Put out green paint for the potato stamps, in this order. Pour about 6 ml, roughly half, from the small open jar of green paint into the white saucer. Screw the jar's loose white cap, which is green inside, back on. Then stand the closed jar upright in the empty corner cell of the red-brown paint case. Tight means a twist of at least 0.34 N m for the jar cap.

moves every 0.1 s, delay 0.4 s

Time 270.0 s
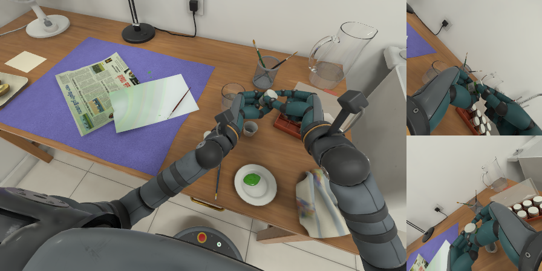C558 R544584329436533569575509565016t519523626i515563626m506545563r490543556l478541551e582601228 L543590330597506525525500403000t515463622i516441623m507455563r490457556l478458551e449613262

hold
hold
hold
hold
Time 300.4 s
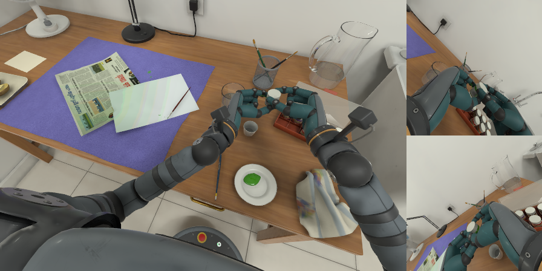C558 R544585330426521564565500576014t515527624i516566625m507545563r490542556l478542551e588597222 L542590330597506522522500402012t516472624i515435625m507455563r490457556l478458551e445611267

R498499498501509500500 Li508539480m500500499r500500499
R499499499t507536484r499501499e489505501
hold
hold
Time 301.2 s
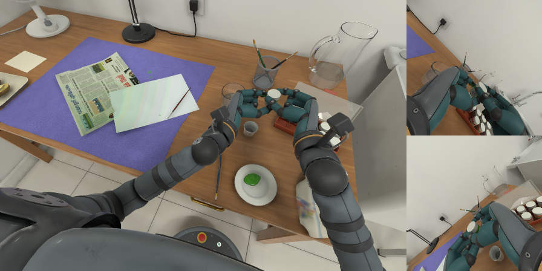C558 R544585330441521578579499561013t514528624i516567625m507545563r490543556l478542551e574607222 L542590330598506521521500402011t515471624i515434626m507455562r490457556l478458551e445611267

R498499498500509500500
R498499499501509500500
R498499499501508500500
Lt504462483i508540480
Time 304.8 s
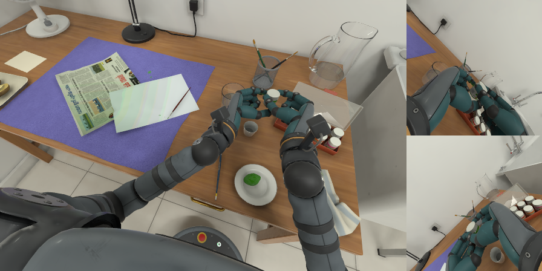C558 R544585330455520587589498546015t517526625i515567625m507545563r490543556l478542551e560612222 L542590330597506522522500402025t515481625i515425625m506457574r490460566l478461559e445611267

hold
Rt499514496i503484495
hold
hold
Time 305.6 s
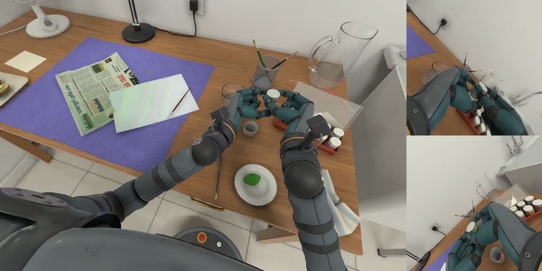C558 R544585330455520587589498546015t515525624i515566625m507545563r490543556l478542551e560612222 L542590330597506522522500402025t515481625i515425625m506457574r490460566l478461559e445611267

hold
hold
R500500499500498500500 L500499499500502500500
R501500499500494500500 L500499499500504500500
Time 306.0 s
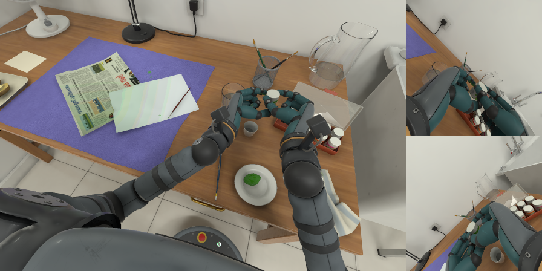C558 R544585330455520587589498546015t514525624i516566625m507545563r490543556l478542551e560612222 L542590330597506522522500402025t515481625i515425625m506457574r490460566l478461559e445611267

R502499500500489501500 L500500500500504500500
R503499501500486501500 L500500500500504500500
R503500501500484501500
R502500500500483502500e544474499
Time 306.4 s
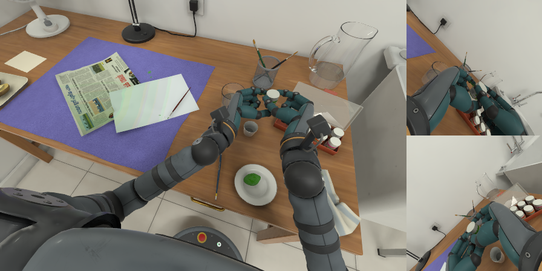C558 R544585330454520587588498547015t514525624i516566625m507545563r490543556l478542551e561612222 L542590330598506521521500402025t515481625i515425625m506457574r490460566l478461559e445611268

R502499500500484502500
R502500500500486501500
R502500500500490501500
R501499500500494501500
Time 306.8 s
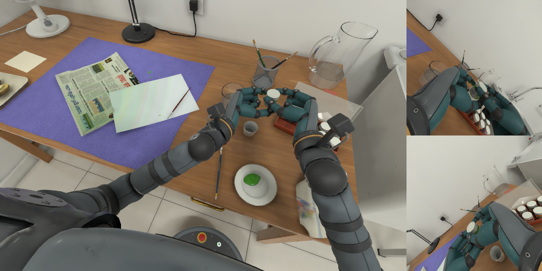C558 R544585330437519576577499564015t514525624i516566625m507545563r490543556l478542551e576606221 L542590330599506516516500401025t515481625i515425625m506457574r490460566l478461559e442609271

hold
hold
R499500499
hold
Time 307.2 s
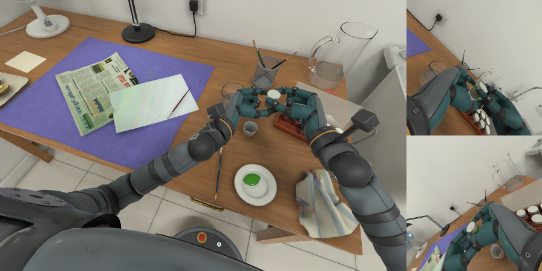C558 R544585330423517561562501578015t514525624i516566625m507545563r490543556l478542551e590595222 L542590330599506516516500401025t515481625i515425625m506457574r490460566l478461559e442609271

Rt503516496i501486496
L499499499
Lt500496500i500503500
Lt500494500i500505500
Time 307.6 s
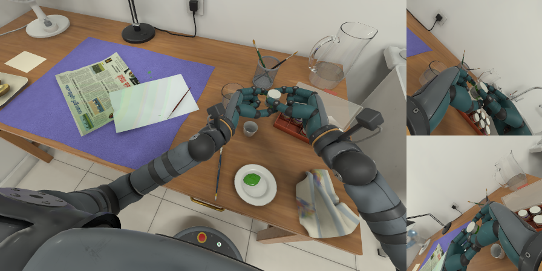C558 R545585330421517559560501580015t514525624i516566625m507545563r490543556l478542551e592594222 L542590330599506516516500401025t515481625i515425625m506457574r490460566l478461559e442609270

L499499499t500494500i500505500
Lt500495500i500505500
Lt500495500i500505500
Lt500495500i500505500
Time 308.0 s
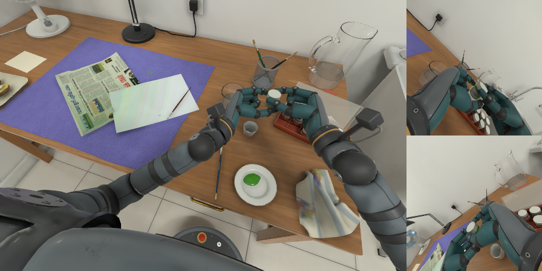C558 R545585330421517559560501580015t516525624i515566625m507545563r490543556l478542551e592594222 L542590330599506516516500401024t515480625i515426625m506457574r490460566l478461559e442609270

Lt500498500i500501500
Lt502485496i502514496m500500499r500500499l501500499
Lt503470489i504528489m500500497r500500497l501500497
Rt500515496 Lt505461482i507537482
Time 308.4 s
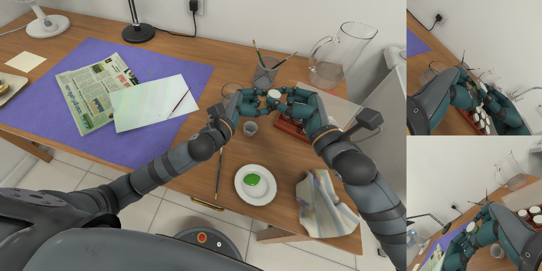C558 R545585330421517559560501580015t516525624i515566625m507545563r490543556l478542551e592594222 L542590330599506516516500401015t515474625i515432626m506457574r490460566l478461559e442609271

Li507536483m500500497r500500497l501500497
Li507537482m500500497r500500497
Lm500500497l500500498
Lm500500497r500500497l500500498
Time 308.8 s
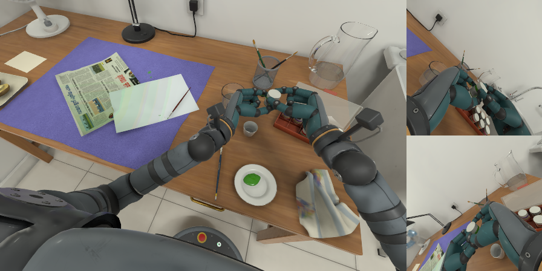C558 R545585330421517559560501580015t516525624i515566625m507545563r490543556l478542551e592594222 L542590330599506516516500401011t515472625i515434625m506457573r490460565l479461558e442609271

hold
Lm500500497r500499497l500499498
hold
Rt501518496i503483495 Lm500500497l500499498
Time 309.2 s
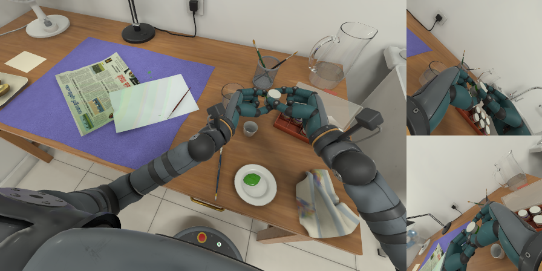C558 R545585330421517559561501580015t515525624i515566625m507545563r490543556l478542551e592594222 L542590330599506516516500401010t515470624i516434625m506456569r490460561l479461555e442609270

R498500498500503500500t501520495i503481494 Lm500499498r500499498
R498500498499506500500t501521494i503480493
R498499498499507500500
R498499498500508499500i503480494 Lm500499499r499498499l500499500
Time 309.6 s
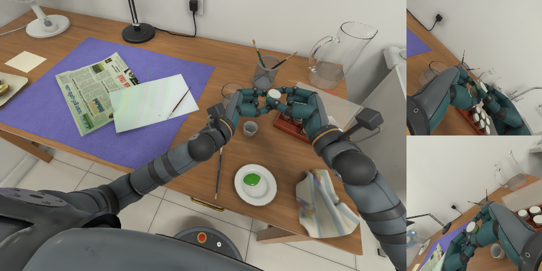C558 R545585330421517559561501580015t515525624i515566625m507545563r490543556l478542551e592594222 L542590330599506516516500401010t515470624i516434625m507456566r490459558l479460552e442609270

R498500498500508499500
R498500498500508500500
R498500499499508500500
R499500499499508500500
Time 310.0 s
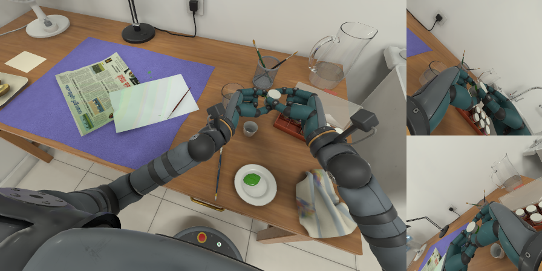C558 R544585330426518565566502575015t515526624i515566625m507545563r490543556l478542551e587598221 L542590330599506516516500401011t515470624i516434625m507456564r490458556l479459551e442609270

R500500499500505500500
hold
R500499499500501500500t503519495i504478493
hold
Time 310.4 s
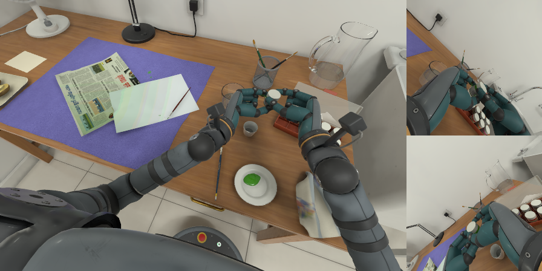C558 R544585330434519573575502567014t514527624i515567626m507545563r490543556l478542551e579604221 L542590330599506515516500401011t514470624i516433625m507455563r490457556l478458551e442609271

hold
Rt503523493i503475491
Rt505535486i506464483r500500501
Rt505537484i507462481
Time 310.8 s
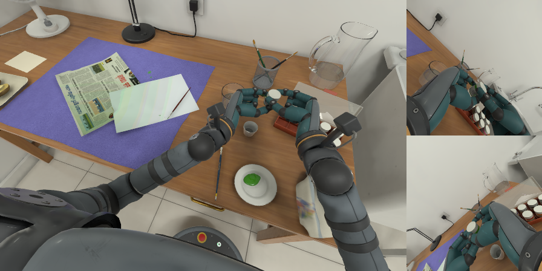C558 R544585330437519576577502563014t514527624i515567626m507545563r490543556l478542551e576606221 L542590330599506515515500401011t514469624i516433626m507455563r490457556l478458551e442609271

R499500499500501500500t506538484i508462481 Lt508465483i506538481
R498500499500505500500r500501499
R498500498500510500500e478511503
R498500498499512500500
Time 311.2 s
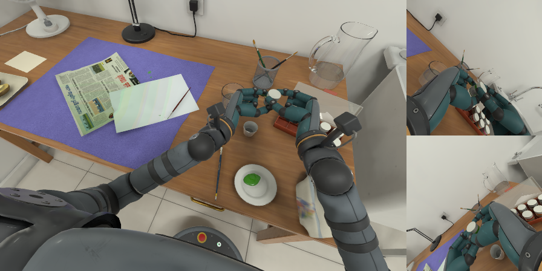C558 R544585330438519576577502563014t514527624i515567625m507545563r490543556l478542551e576606221 L542590330599506515515500401011t514469624i516433626m507455563r490457556l478458551e442609271

R498500498499512500500
R498500498499512500500
R498499498499512500500
R499499498500508500500
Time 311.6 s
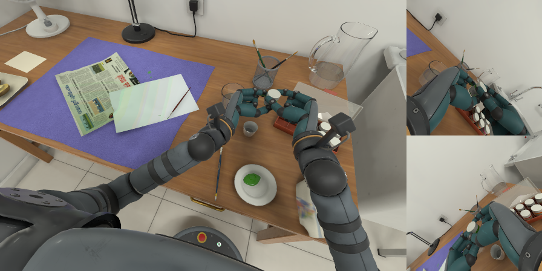C558 R544585330443519580582503558013t514527624i515567626m507545563r490543556l478542551e571608222 L542590330599506515515500401011t515470624i515433626m507455563r490457556l478458551e442609271

hold
hold
hold
hold
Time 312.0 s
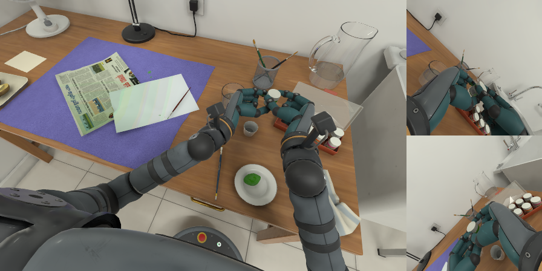C558 R544584329457520588590504543013t514527624i515567626m507545563r490543556l478542551e559612224 L542590330599506515515500401011t515469623i515433626m507455563r490457556l478458551e442609271

R499500498499509499500e488502506
R498500498499516499500e478503511 Lt506465484
R497500498499518500500e476502514
R497499498499517500500e479500515
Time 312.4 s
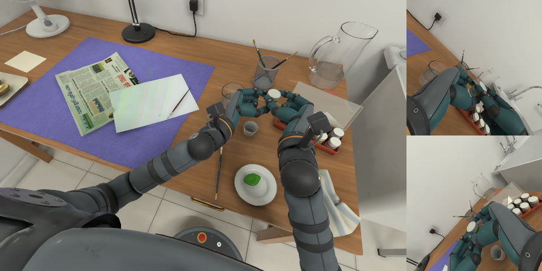C558 R544584329458520589591504542013t513527624i515567626m507545563r490543556l478542551e557613224 L542590330599506514514500401011t515469623i515433626m507455563r490457556l478458551e441609271

R498499498500512500500
Li507539481
hold
hold
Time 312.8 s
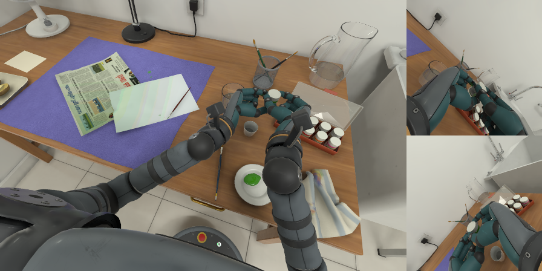C558 R544585329474521594597504526013t513528624i515567626m507545563r490543556l478542551e551613227 L542590330599506514514500401011t514469623i515432626m507455563r490457556l478458551e441609271

Rt509530489i506467486 Lt504481494i503521493
Rt509525492i505471489 Lt501500500i501500500
Rt508522493i504475491 Lt500501500i500499500
Rt506520494i502477492 Lt500501500i500499500
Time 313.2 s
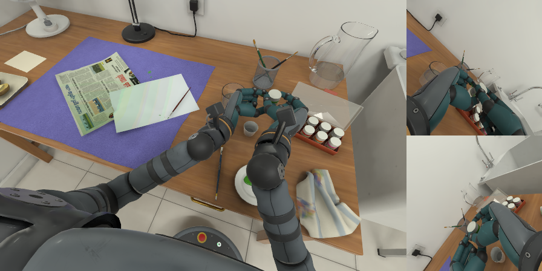C558 R544584329484521596599503515013t512528624i515567626m507545563r490543556l478542551e547613229 L542590330599506515515500401010t513469623i515434625m507455563r490457556l478458551e442609271

Rt505518495i500479493 Lt500501500i500499500
Rt503517496i502481494 Lt500501500i500498500
Rt501517496 Lt501510500i500492500m500501504r500502504l501502502
Rt500516496i503483495 Lt502513500i500490499m500502507l501502503
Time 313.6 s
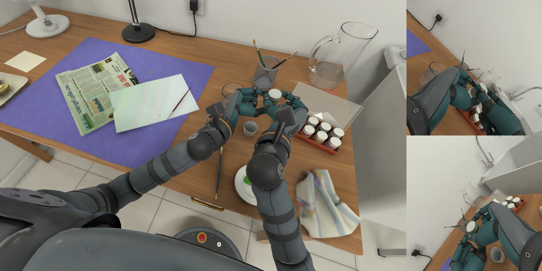C558 R544585329484522596599503515013t514527624i518567626m507545563r490543556l478542551e547613229 L541589330599506515515500401013t513471624i516432626m507455563r490457556l478458551e442609271

Lt502508500i500495499m500502507r500502507l500502506
Li499500500m500500506
Rt500515496i502485495 Lm500500505r500500504
Li500501500r500500502l501500502
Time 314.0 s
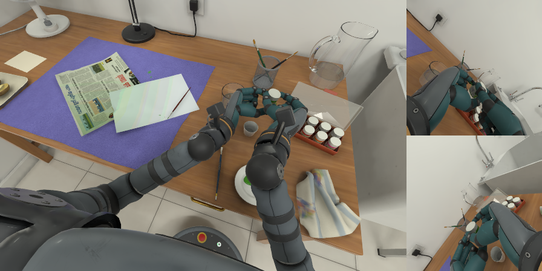C558 R544585329484521596599504515015t518526625i515567625m507545563r490543556l478542551e547613229 L542590330599506516516500401019t513475624i515428626m507455564r490458557l478459552e442609271

Rt500515496i502485496 Lr500500502
Ll501500502
hold
hold
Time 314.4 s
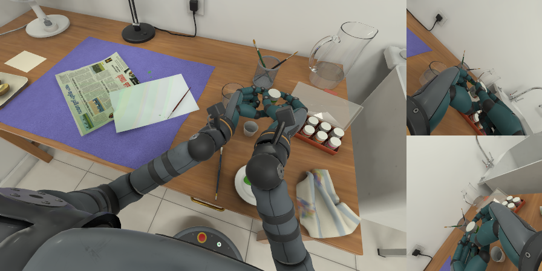C558 R544585329484521596599504515015t517526625i515567625m507545563r490543556l478542551e547613229 L542590330599506516516500401028t515483624i515423625m507457573r490459564l478461557e442609271

hold
hold
hold
Rt499515496i503484495
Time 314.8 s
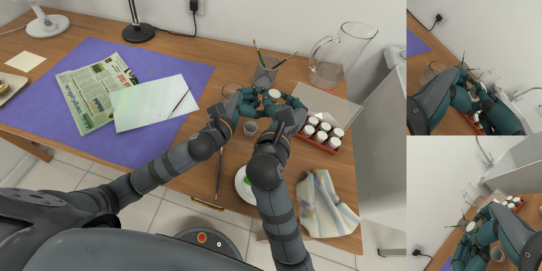C558 R544584329484521596599504515015t516526625i515567625m507545563r490543556l478542551e547613229 L542590330599506516516500401028t515483624i515424625m506457574r490459566l479461560e442609271

R501500499
hold
hold
hold
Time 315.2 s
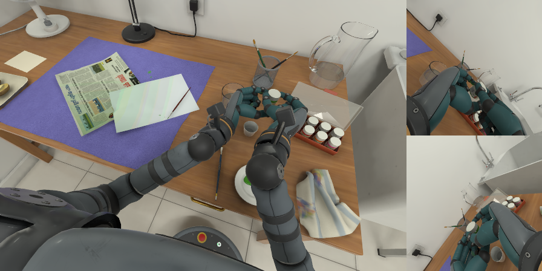C558 R544584329484521596599504515015t516526625i515567625m507545563r490543556l478542551e547613229 L542590330599506516516500401028t515483624i515424625m506457574r490459566l479461560e442609271

R500499499500499500500
R501499499500497500500e512499501 L499500499t500499500i500501500
R501499499500494500500e521498500 Lt500494500i500506500m500500499r500500499l500500499
R502500500500489500500 L500500499t500499500i500501500m500499500r500500501l500500499
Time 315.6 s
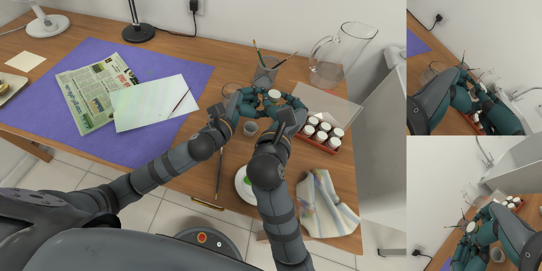C558 R544585329484521596599504515015t514526624i516566625m507545563r490543556l478542551e547613229 L542590330599506516516500401028t515483624i515424625m506457574r490459566l479461560e442609271

R503500500501485499500 Lt500494500i500505500m500500499r500500499
R503500500501483499500 Lt500501500i500499500m500500501r500500501l500500501
R503500500501483500500t503516496i502485496e541488492
R502499500501483500500 L500500499
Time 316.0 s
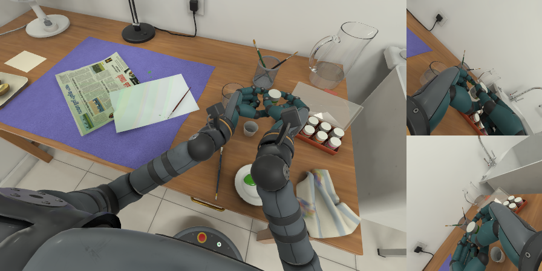C558 R544585329479522595598504520015t514526624i516566625m507545563r490543556l478542551e552613229 L542590330599506516516500401025t515482624i515426625m507457574r490459566l479461560e442609271

R502500501501482500500
R502500501501482500500
R502500501500482499500
R502500501500483499500
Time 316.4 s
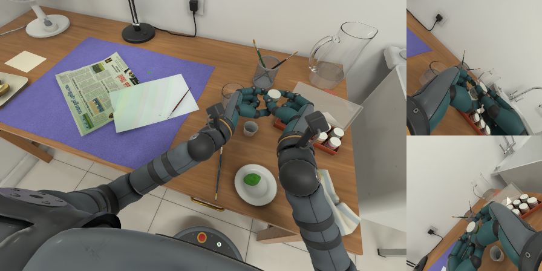C558 R544585330457521588590502543015t514526624i516566625m507545563r490543556l478542551e567610225 L542590330599506516516500401023t515480624i515427625m507457574r490460566l478461560e442609271

R502500501501483500500
R501500501501484500500
R502499501501485499500
R501499501500489499500
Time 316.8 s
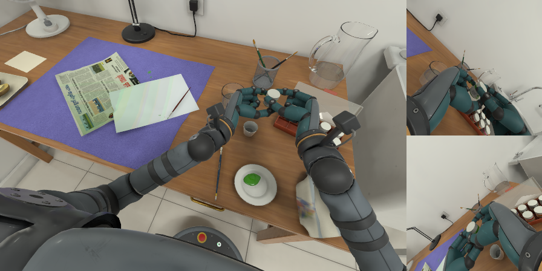C558 R544585330435520573575502566015t515526625i516567625m507545563r490543556l478542551e584600223 L542590330599506516516500401025t515481624i515426625m507457574r490460566l478461560e442609270

R501500500500495500500
R498500498500502500500
R497500498500507500500
R498500498500506500500
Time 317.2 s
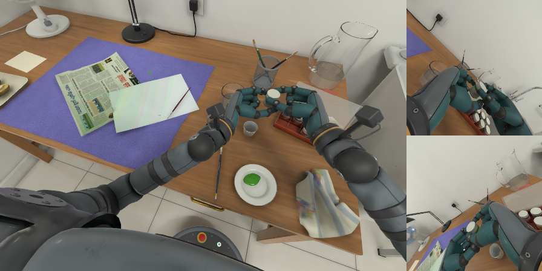C558 R544585330419520555556500583015t516526625i516567625m507545563r490543556l478542551e597587224 L542590330599506516516500401025t515481624i515426625m507457574r490460566l478461560e442609270

hold
R499499500500501500500
hold
hold
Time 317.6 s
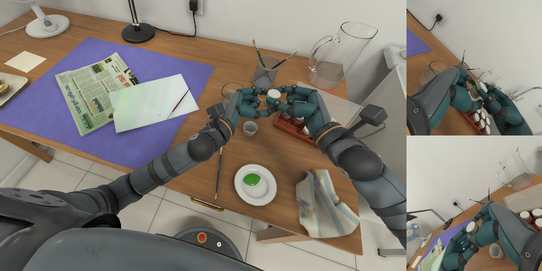C558 R544585330419520556557500582015t516526625i516567625m507545563r490543556l478542551e597587223 L541590330599506516516500401025t515481624i515426625m507457574r490460566l478461560e442609270

hold
hold
hold
hold
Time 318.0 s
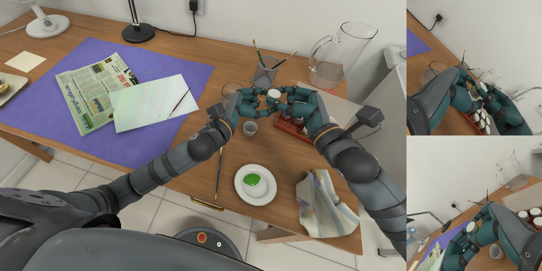C558 R545585330421520558559500581015t516526625i516567625m507545563r490543556l478542551e595589223 L542590330599506516516500401025t515481624i515426625m507457574r490460566l478461560e442609270

hold
Rt502525492i504475491m500500501r500499501l500500501 L499499500t500496500i500504500
Rt503537485i506464483
Rt504539483i506462481 Lt500496500i500504500
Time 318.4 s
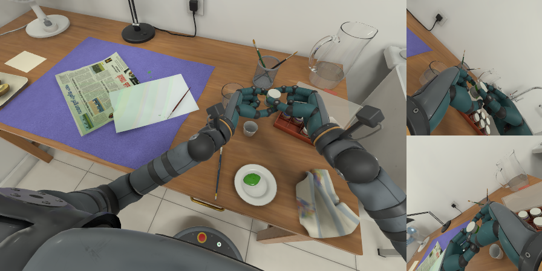C558 R545585330421520558559500581015t516526625i516567625m507545563r490543556l478542551e595589223 L542590330599506516516500401025t515481624i515426625m507457574r490460566l478461560e442609270

Rm500500499r500501499 Lt500497500i500504500
Rt506539483l500500499 L499499499t500497500i500504500
Lt500497500i500504500
Lt500497500i499500500
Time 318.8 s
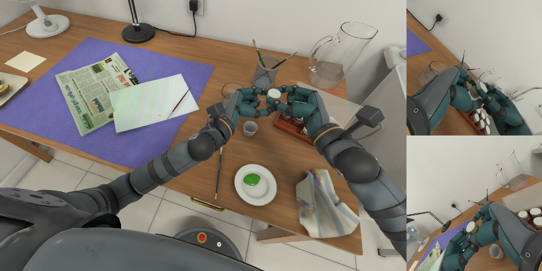C558 R545585330421520558559500581014t515526624i517566625m507545564r490542557l478542552e595589223 L542590330599506516516500401020t515478624i515429625m507457574r490460566l478461560e442609271

Lt500497500i500499500
Lt500501500i500502500
Lt501487497i502516496m500500498r500500498l501500498
Lt503473490i505529489m500500497r500500497l501500497
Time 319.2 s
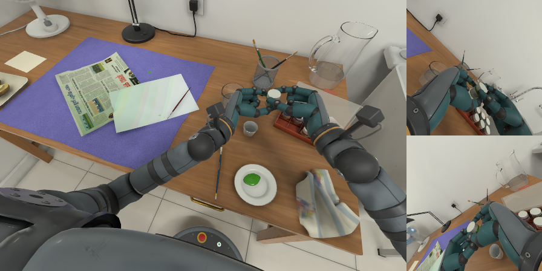C558 R545585330421520558559500581014t514526624i515566625m507545563r490543556l478542551e595589223 L541590330599506516516500401015t515475624i515432625m507457574r490460566l478461560e442609271

Lt504463484i507536482m500500497r500500497
R498500499 Lt504465484i504536482m500500497r500500497l501500497
Lt504466485m500500497r500500497
Lt505466485m500500497r500500497l501500498
